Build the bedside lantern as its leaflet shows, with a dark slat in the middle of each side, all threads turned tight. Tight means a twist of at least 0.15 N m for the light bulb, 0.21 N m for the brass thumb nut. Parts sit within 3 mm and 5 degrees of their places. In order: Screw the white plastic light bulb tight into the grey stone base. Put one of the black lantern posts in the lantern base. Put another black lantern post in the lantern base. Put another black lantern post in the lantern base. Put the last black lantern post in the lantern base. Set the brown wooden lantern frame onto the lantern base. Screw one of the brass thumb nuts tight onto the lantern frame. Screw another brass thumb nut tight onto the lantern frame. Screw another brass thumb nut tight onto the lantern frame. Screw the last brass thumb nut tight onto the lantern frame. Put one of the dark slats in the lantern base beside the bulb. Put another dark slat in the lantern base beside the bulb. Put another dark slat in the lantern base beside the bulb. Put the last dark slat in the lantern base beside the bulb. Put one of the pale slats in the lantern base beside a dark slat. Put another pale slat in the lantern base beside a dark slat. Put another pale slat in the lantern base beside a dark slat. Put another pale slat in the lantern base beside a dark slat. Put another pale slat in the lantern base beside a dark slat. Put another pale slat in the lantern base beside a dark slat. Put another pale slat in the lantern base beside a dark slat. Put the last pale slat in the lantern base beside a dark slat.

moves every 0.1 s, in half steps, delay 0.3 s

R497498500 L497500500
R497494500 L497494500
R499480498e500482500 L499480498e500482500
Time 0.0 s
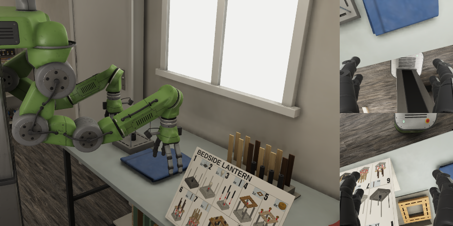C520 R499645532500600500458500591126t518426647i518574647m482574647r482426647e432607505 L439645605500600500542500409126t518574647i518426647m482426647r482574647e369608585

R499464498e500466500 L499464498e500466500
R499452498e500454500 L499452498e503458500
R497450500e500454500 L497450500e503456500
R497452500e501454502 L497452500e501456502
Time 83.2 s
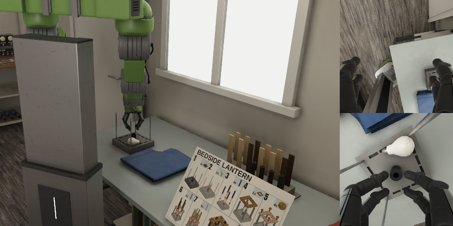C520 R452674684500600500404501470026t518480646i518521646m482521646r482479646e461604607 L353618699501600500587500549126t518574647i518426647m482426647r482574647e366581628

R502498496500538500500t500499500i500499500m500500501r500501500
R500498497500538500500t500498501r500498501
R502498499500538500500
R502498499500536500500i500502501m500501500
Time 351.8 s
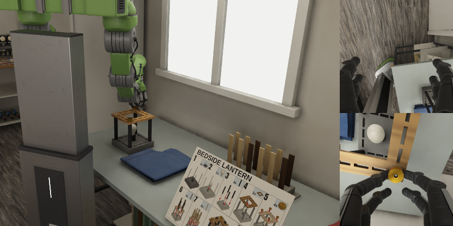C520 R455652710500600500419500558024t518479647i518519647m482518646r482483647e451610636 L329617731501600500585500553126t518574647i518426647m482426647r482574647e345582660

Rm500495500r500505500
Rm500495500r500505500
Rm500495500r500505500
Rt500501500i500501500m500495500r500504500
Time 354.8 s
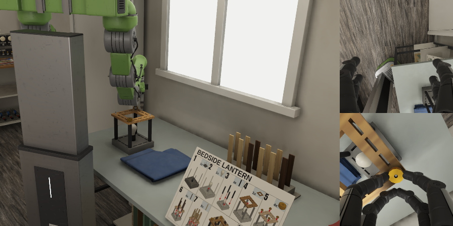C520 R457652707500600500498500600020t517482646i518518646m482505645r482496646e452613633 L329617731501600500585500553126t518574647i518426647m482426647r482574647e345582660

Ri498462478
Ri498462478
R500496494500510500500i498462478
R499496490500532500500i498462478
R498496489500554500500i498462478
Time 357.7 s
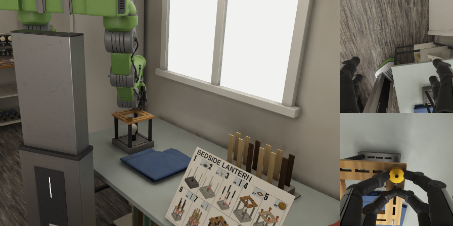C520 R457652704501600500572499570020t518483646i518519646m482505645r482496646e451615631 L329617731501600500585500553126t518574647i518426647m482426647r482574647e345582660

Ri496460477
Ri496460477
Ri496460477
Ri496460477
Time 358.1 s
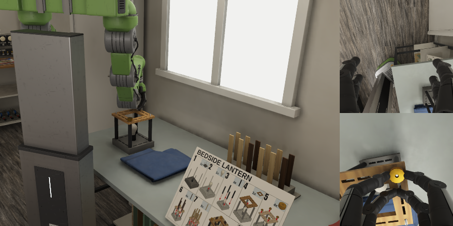C520 R456652703501600500585499552020t518483646i518519646m482505645r482496646e451616630 L329617731501600500585500553126t518574647i518426647m482426647r482574647e345582660

Rt501523489i496460477
Ri496460477
Ri496460477
Ri496460476
Ri496460476
Ri496460476
Ri495460476
Ri495460476
Ri495460476
Ri495460476
Ri495460476
Ri495460476
Ri495460476
Ri495460476
Ri495460476
Ri495460476
Ri495460476
Ri495460476
Ri495460476
Ri495460476
Ri495460476
Ri495460476
Ri495460476
Ri495460476
Ri495460476
Ri495460476
Ri495460475
Rt501521491i497463479m500468479r500532478
Rt500510496i497481493m500484492r500516492
R498496494t500499500i500500501m500500501r500500501
R499496496i500501500m500501500r500499500
Rt500501499i500498499m500499499r500501499
R502490496t500500499i500498499m500499499r500501499
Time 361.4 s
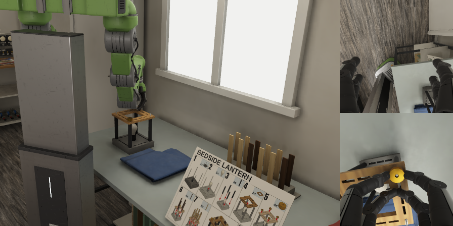C520 R456652703500600500585499552021t518483646i518520647m482506646r482495646e451616630 L329617731501600500585500553126t518574647i518426647m482426647r482574647e345582660

R502480496t500499500i500498499m500500499r500501499
R500468497t500493501i500503499m500507500r500493500
R500460497t500498501i500500499m500508500
R502464496t500498501i500502500m500511501r500488501
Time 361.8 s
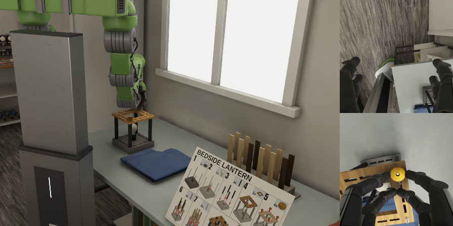C520 R456650703500600500585500552025t518482645i518523647m482508646r482494646e451615631 L329617731501600500585500553126t518574647i518426647m482426647r482574647e345582660

R502476496t500501500i500499500r500491500
R500488497t500501500i500497500
Rr500497500
R502498499i500497500
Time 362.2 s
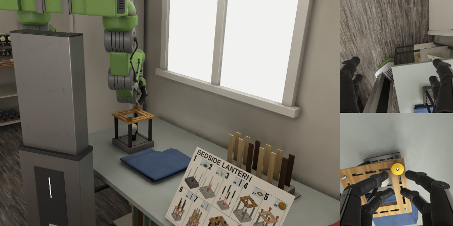C520 R455643703500600500585500552029t518479647i518524646m482517646r482485647e451609631 L329617731501600500585500553126t518574647i518426647m482426647r482574647e345582660

hold
Rr500499500
B497495500
B491483500
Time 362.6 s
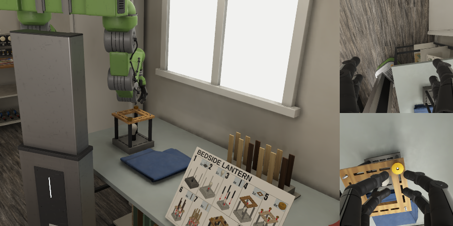C520 R455642703500600500585500552025t518480646i518521646m482520647r482481647e451608631 L329617731501600500585500553126t518574647i518426647m482426647r482574647e345582660

B483470500
B478460500
B476457500
B477460500
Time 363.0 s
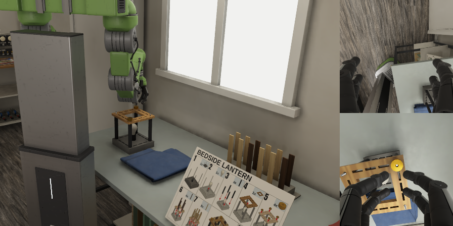C520 R459642699501600500585500552025t518480646i518520646m482520647r482480647e456608625 L333619727501600499585499553126t518574647i518426647m482426647r482574647e351582654

B482469500
R489500509499500498500 B491484500
hold
hold
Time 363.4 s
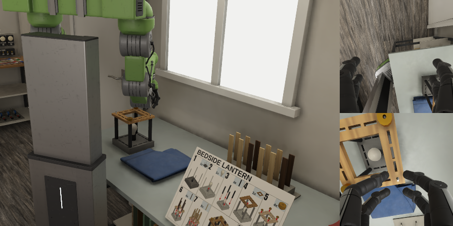C520 R475642683499600501585500552025t518480646i518520646m482520647r482480647e467608613 L349616710500600500585500552126t518574647i518426647m482426647r482574647e362582643

hold
hold
hold
hold
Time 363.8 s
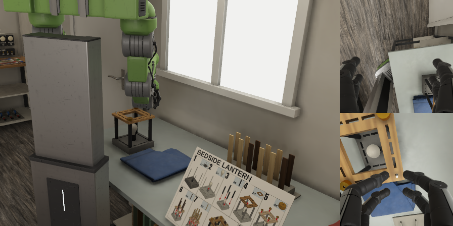C520 R474642684500600500585500552025t518480646i518520646m482520647r482480647e470608611 L347618711501600499585500553126t518574647i518426647m482426647r482574647e364582640

hold
hold
hold
R498500501500498500500
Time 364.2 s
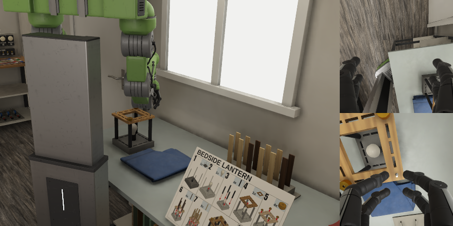C520 R476642682500600500585500552025t518480646i518520646m482520647r482480647e470608610 L349617710500600500585500552126t518574647i518426647m482426647r482574647e365582640

R522498489500492500500
R550498475500482500500
R581498462500470500500
R604498456500462500500
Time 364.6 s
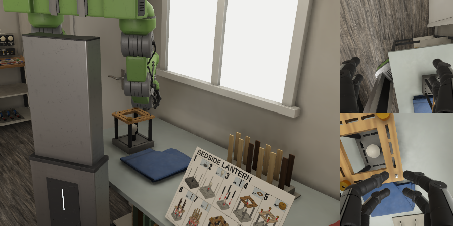C520 R475642683500600500585500553025t518480646i518520646m482520647r482480647e471608611 L348618711501600499585500553126t518574647i518426647m482426647r482574647e364582640

R614500452500458500500
R616500451500456500500
R616500445499454498500
R613500438500454497500
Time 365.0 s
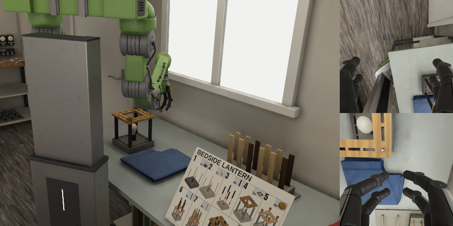C520 R497642674499600500567500574024t518480646i518520646m482520647r482480647e477607604 L349617710501600500585500553126t518574647i518426647m482426647r482574647e364582640

R609500430500452497500
R608498426499452498500
R604498421499454498500
R600500417499454498500
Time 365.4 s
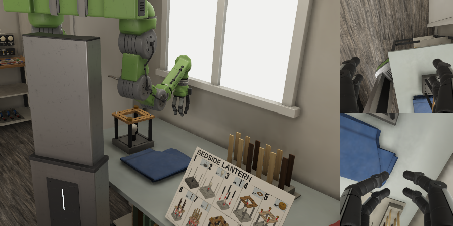C520 R519642663500600501541499591024t518480646i518520646m482520647r482480647e483605599 L349617711501600500585500553126t518574647i518426647m482426647r482574647e364582640

R593500412499452498500
R587500405499452498500
R579500398499452498500
R574498392500452497500
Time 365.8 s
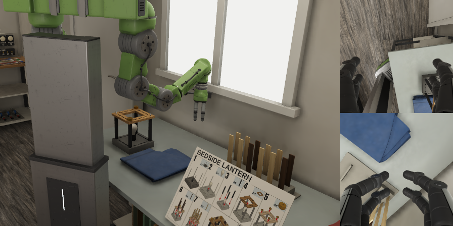C520 R541642645499600501507500600024t518480646i518520646m482520647r482480647e489603594 L349617710501600500585500553126t518574647i518426647m482426647r482574647e364582640

R565500389499452498500
R561500387499452498500
R557500385499454498500
R552500382499454498500
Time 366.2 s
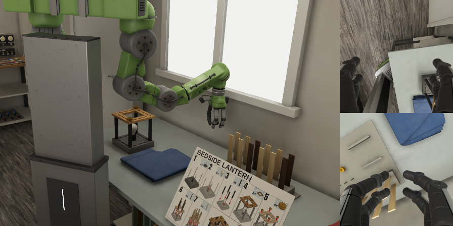C520 R558642623500600501471499596024t518480646i518520646m482520647r482480647e493600587 L349617710501600500585500553126t518574647i518426647m482426647r482574647e364582640

R548500380499454498500
R543498379499454498500
R539498377499454498500
R538502378499456498500
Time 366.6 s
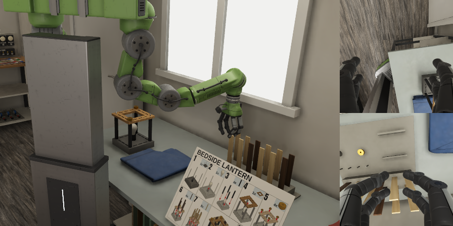C520 R570643598499600501440499580024t518480646i518520646m482520647r482480647e497597580 L349617710501600500585500553126t518574647i518426647m482426647r482574647e364582640

R532516393499462498500
R525534415499470498500
R515552453497482497500
R504562483
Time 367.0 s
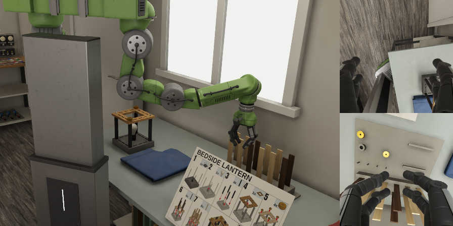C520 R579644569499600501415499553024t518480646i518520646m482520647r482480647e504594570 L349617710501600500585500553126t518574647i518426647m482426647r482574647e364582640

R499566498499498498500
R498564501
R498564501
R497566500
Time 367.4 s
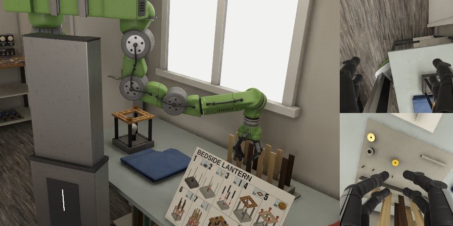C520 R582657563500600501411499546024t518480646i518520646m482520647r482480647e505598568 L349617710500600500585500553126t518574647i518426647m482426647r482574647e364582640

R499566498
R499564498
R499556498
R498542501
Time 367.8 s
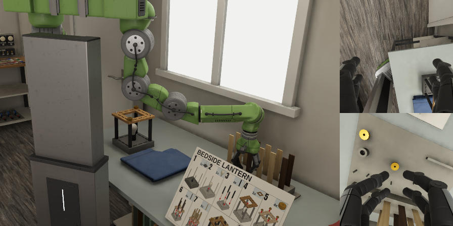C520 R582672563500600501411500546024t518480646i518520646m482520647r482480647e505603568 L349617710500600500585500553126t518574647i518426647m482426647r482574647e364582640

R497522500
Re508466501
R497500497
R499498498
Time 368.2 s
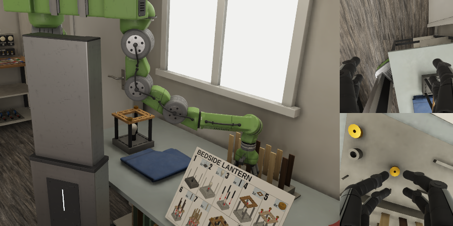C520 R582681563500600501411500546024t518480646i518520646m482520647r482480647e506606568 L349617710500600500585500553126t518574647i518426647m482426647r482574647e364582640

R499502498
R499518498
R500536497
R502546499
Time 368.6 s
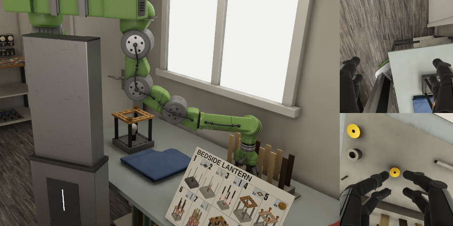C520 R582682563500600500411500546024t518480646i518520646m482520647r482480647e506606568 L349617710500600500585500553126t518574647i518426647m482426647r482574647e364582640

R503548497
R500544497
R500534497t501502500i500498500m500497500r500503500
R499520498t501505500i500496500m500495500r500505500
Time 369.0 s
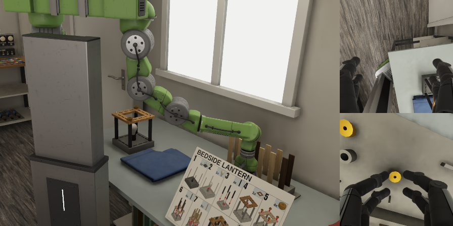C520 R582690563500600500411500546024t518480646i518520646m482520647r482480647e507607568 L349617710500600500585500553126t518574647i518426647m482426647r482574647e364582640

Ri500496500m500495500
Rt500505500i500496500m500495500r500505500
Rt500505500i500496500m500495500r500505500
Ri500496500m500495500r500505500
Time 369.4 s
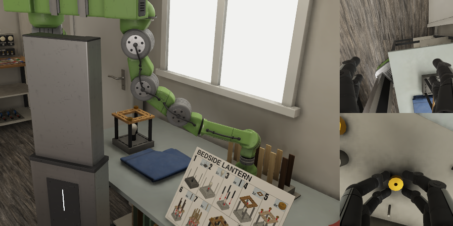C520 R582696563500600500411500546019t519483646i518518646m482517647r482483647e510608568 L349617710500600500585500553126t518574647i518426647m482426647r482574647e364582640

Rt500505500i500496500m500494500r500505500
Rt500505500i500496500m500494500r500505500
Rt500505500i500496500m500494500r500505500
Rt500499500i500495500m500499499r500505500
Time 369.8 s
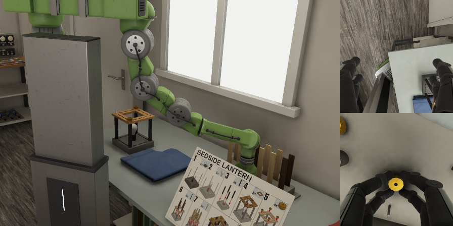C520 R582696563500600500411500546009t519488646i518513646m482511647r482488647e509608568 L349617710500600500585500553126t518574647i518426647m482426647r482574647e364582640

Rt500502499i500496498m500496498r500504498
Rt500506497i500492496m500492496r500507496
Rt500510496i500489495m500486494r500511494
Rm500487494r500512494
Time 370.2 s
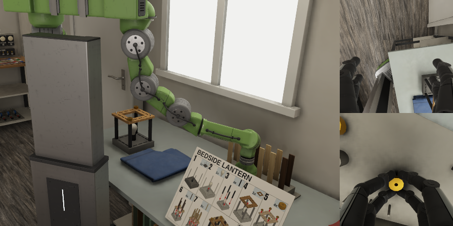C520 R582696563500600500411500546003t519491647i518510647m482507647r482492647e509608568 L349617710500600500585500553126t518574647i518426647m482426647r482574647e364582640

R499494498i500490496m500487494
R499472498t499507497r500512494
R499446498
R499414498
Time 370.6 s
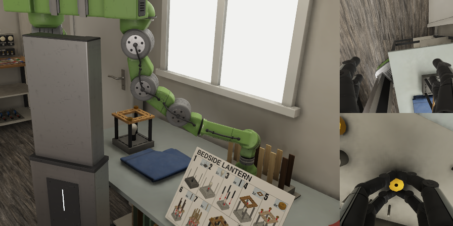C520 R582696563500600500411500546000t519495645i518507645m482505646r482494646e509608568 L349617710500600500585500553126t518574647i518426647m482426647r482574647e364582640

R496390498
R499374498
R499370498
R499368498
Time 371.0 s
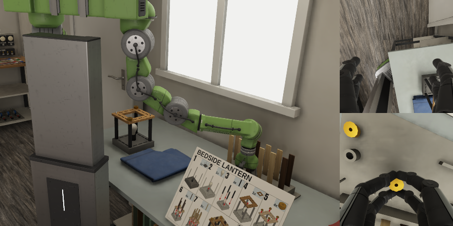C520 R582679563501600500411501546000t519495646i518507645m482505646r482494646e505606568 L349617710500600500585500553126t518574647i518426647m482426647r482574647e364582640

R495374507500496503500
R485400541500474503500
R472434582500450503500
R463468608498434501500
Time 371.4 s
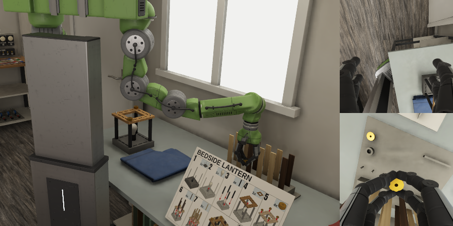C520 R582651563501600500411501545000t519495646i518507645m482505646r482494646e505597569 L349617710500600500585500553126t518574647i518426647m482426647r482574647e364582640

R459488622498428501500
R455498623501426502500
R452500623501424502500
R450500620501422502500
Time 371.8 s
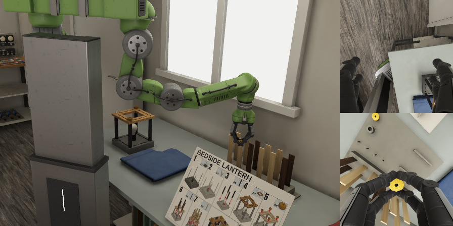C520 R576642581501600499400501509000t519495646i518507645m482505646r482494646e501594573 L349617710500600500585500553126t518574647i518426647m482426647r482574647e364582640

R447498616501422502500
R440498615501422502500
R436498613501420502500
R432498611503420500500
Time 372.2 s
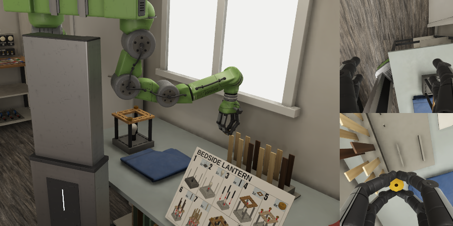C520 R565642611501600499415500447000t519495646i518507645m482505646r482494646e494593582 L349617710500600500585500553126t518574647i518426647m482426647r482574647e364582640

R425498606503420500500
R417500600501420502500
R412498594501420502500
R405498586501420502500
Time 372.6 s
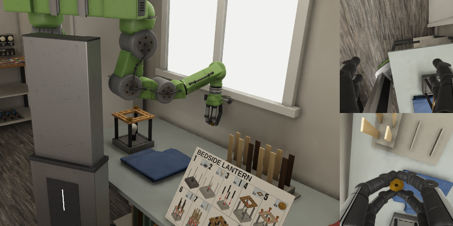C520 R550642636501600499460500408000t519495646i518507645m482505646r482494646e490591589 L349617710500600500585500553126t518574647i518426647m482426647r482574647e364582640

R399498582501420502500e475502524
R393498575501420502500e474504522
R390500568501420502500e473500521
R385498559501420502500
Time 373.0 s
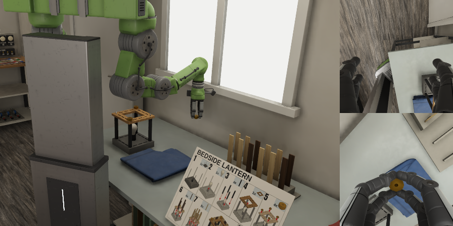C520 R532642653501600499513499401000t519495646i518507645m482505646r482494646e486590593 L349617710500600500585500553126t518574647i518426647m482426647r482574647e364582640

R381498552501420502500
R378498542501420502500e469506513 Le500498503
R375498536501420502500
R373500530501422502500
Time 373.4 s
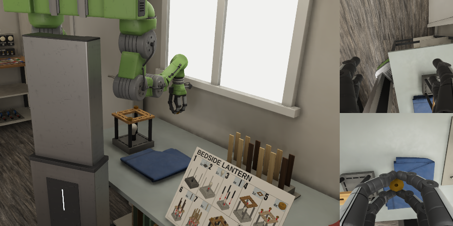C520 R505642670501600499572499431000t519495646i518507645m482505646r482494646e478589598 L349617710500600500585500553126t518574647i518426647m482426647r482574647e364582640

R372498526500422503500
R372498520500424503500
R372498517500424503500
R371500513500424503500
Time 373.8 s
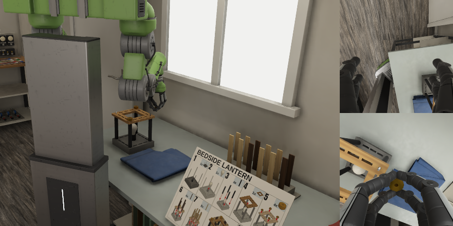C520 R481642676502600500597498476000t519495646i518507645m482505646r482494646e472590600 L349617710501600500585500553126t518574647i518426647m482426647r482574647e364582640

R370498508503426503500
R378498505503430503500
R393500505501438502500
R429512503500458503500e473488521
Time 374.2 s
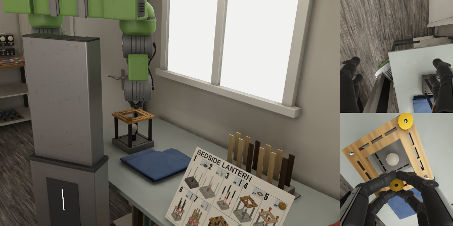C520 R452642680501600499594499533000t519495646i518507645m482505646r482494646e464588604 L348617710501600500585500553126t518574647i518426647m482426647r482574647e364582640

R464524502500478503500
R489520499
hold
R503498497
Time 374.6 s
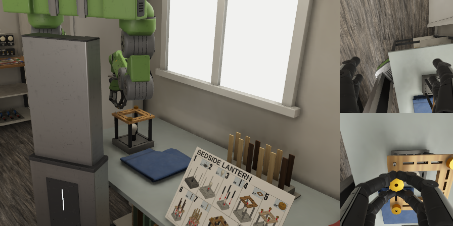C520 R432644681501600499574500567000t519495646i518507645m482505646r482494646e456586608 L348617710501600500585500553126t518574647i518426647m482426647r482574647e364582640

hold
hold
hold
hold
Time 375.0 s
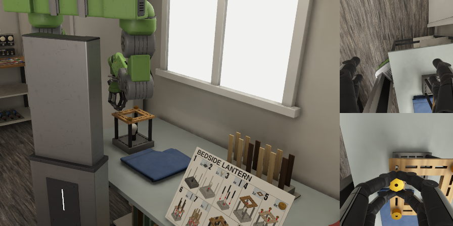C520 R432645681500600500574500568000t519495646i518507645m482505646r482494646e456586608 L349617710501600500585500553126t518574647i518426647m482426647r482574647e365582640

R503500497
R505500496
hold
hold
